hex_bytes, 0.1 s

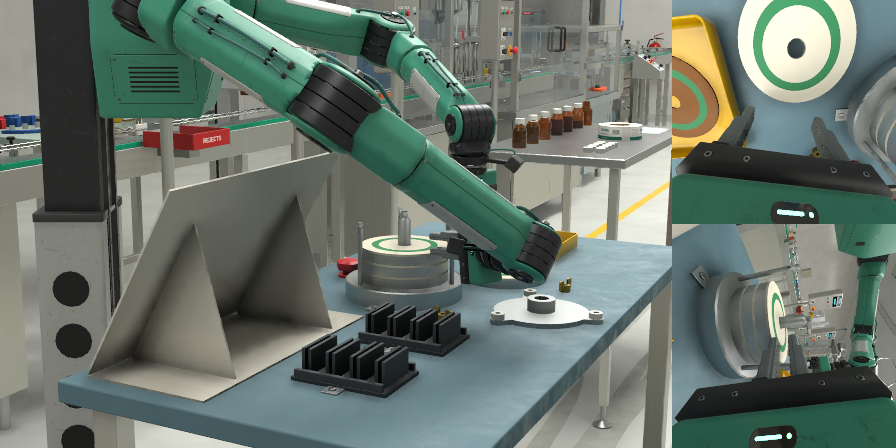R 165 370 1639, -57 12 81, -7 -99 10, 13. L 244 410 1881, 0 100 0, -70 0 -71, 77. Base. Camera 477, 0 20 98, 100 0 0

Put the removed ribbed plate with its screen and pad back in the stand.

7FF7F97EE800800800E0E8008008008008008004BF800800800
